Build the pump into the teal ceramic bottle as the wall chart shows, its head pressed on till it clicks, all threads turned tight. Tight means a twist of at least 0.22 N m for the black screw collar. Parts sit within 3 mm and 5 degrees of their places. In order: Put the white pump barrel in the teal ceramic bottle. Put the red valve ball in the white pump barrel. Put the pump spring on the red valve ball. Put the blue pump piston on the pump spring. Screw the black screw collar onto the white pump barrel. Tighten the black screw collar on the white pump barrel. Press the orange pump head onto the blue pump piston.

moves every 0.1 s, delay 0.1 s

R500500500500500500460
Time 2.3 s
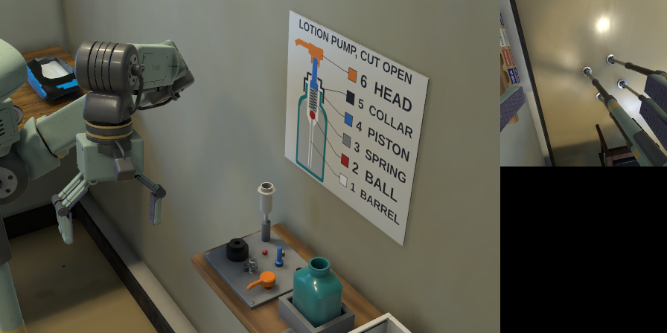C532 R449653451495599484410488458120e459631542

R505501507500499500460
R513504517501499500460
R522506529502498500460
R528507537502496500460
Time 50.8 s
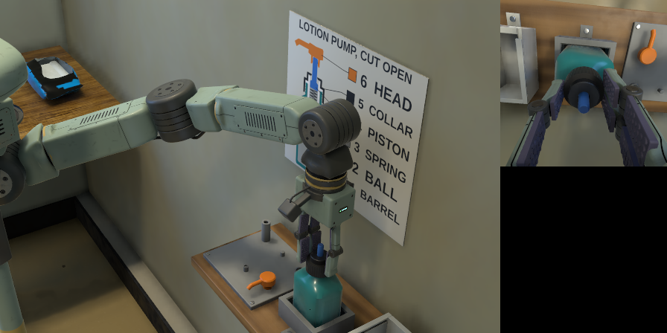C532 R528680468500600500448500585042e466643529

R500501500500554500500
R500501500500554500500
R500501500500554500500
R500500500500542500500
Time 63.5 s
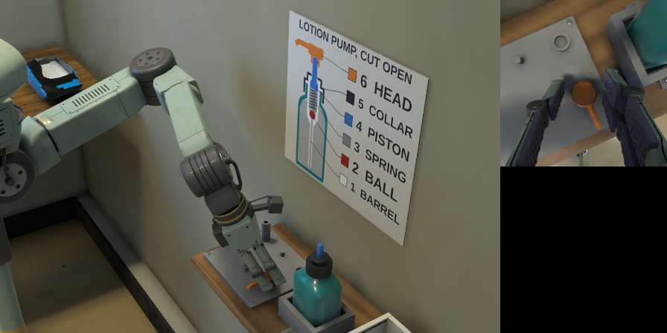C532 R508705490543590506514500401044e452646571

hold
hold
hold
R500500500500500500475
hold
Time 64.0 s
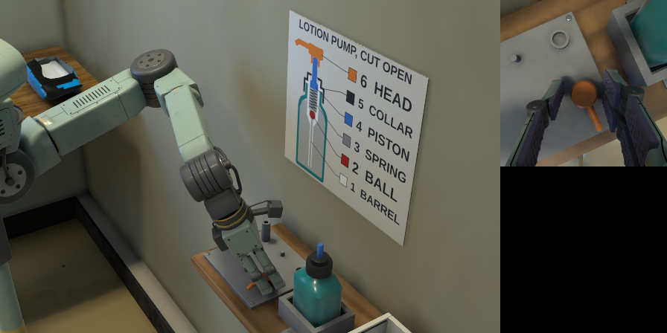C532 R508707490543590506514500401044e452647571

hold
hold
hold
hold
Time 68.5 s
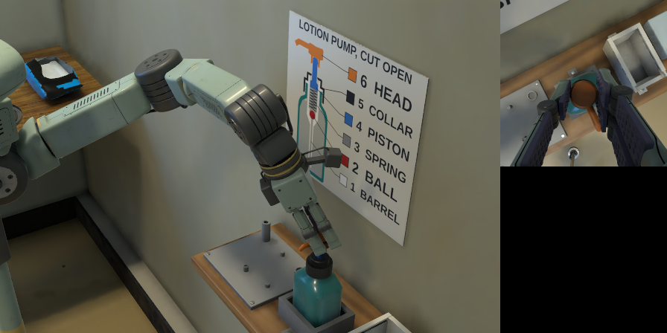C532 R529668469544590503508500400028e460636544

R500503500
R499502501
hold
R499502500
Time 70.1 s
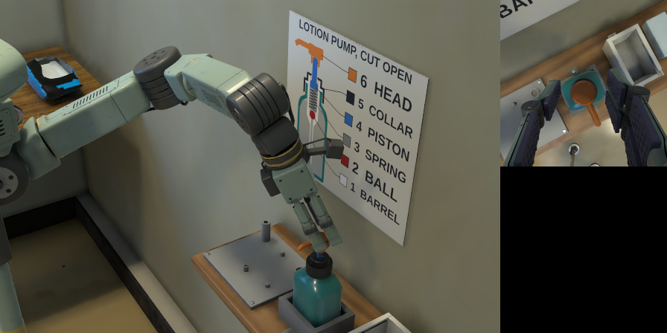C532 R527661469543590503508500400052e459632542

R481467503
R478468503e492486503
R480473503e493489502
R485481502
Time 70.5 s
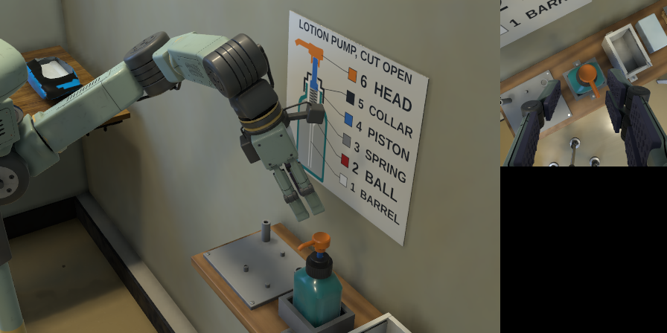C532 R520649470543590503508500400052e456627543

R492490501
hold
hold
hold
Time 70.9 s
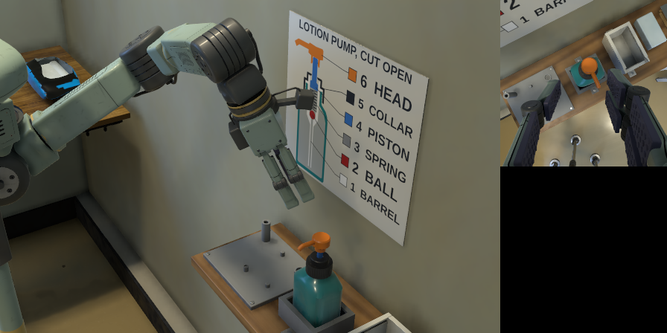C532 R517645470543590503508500400052e454624544

hold
hold
hold
hold
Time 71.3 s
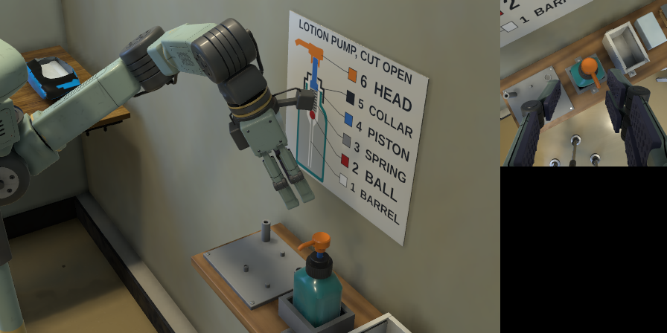C532 R517645470543590503508500400052e454624544

hold
hold
hold
hold
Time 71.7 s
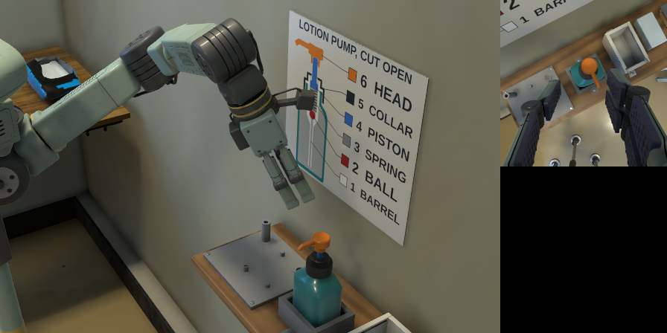C532 R517645470543590503508500400052e454624544

done
